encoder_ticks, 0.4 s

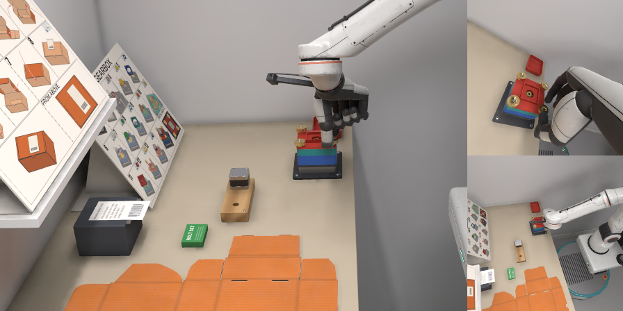R joints 9 1 125 -65 79 96, 433 -208 885, -2 -3 -100, -27 -96 4, 13, tips 24 42 154, 25 91 157, 9 62 105, -14 58 90, -31 57 82. Torso joints 405. Base. Camera 423 1434 1677, 13 -89 -44, -99 -11 -9
2155,2054,3472,1303,2951,3135,13,24,42,154,25,91,157,9,62,105,-14,58,90,-31,57,82,405,0,0,2048

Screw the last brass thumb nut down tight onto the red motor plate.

2229,1892,3640,1323,2562,2925,8,24,43,155,26,84,157,9,62,105,-14,57,94,-30,56,85,405,0,0,2048
